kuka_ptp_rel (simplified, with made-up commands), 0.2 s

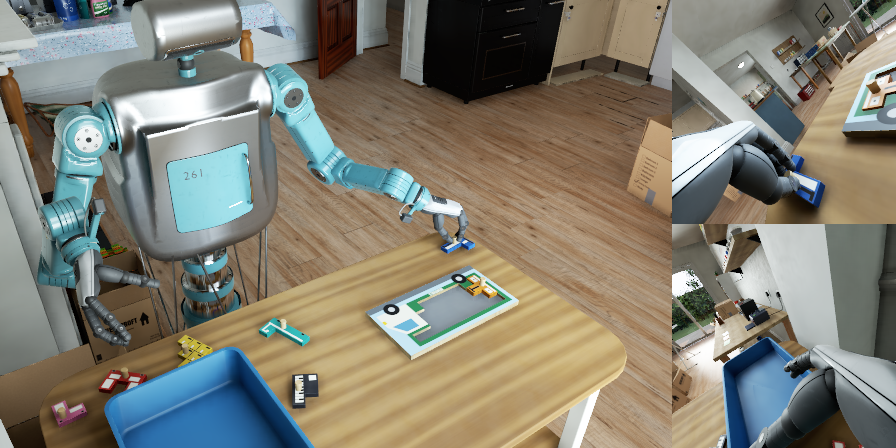R joints 9 21 18 141 32 -88 83, 465 -283 1023, 53 67 -52, 66 -71 -23, 96, tips 15 -12 123, 21 106 124, 4 106 125. L joints -5 28 16 113 -14 -72 57, 408 545 834, 17 26 -95, -49 -82 -31, 6, tips 16 -34 124, 21 -56 125, 4 -55 125. Torso joints 301. Base. Camera 1310 -431 1706, -70 47 -54, 55 83 0

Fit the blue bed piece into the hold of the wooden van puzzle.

L: PTP_REL {A1 0.34, A2 0.62, A3 0.67, A4 1.84, A5 1.11, A6 -2.10, A7 -1.13}
L: GRIP(0.0)
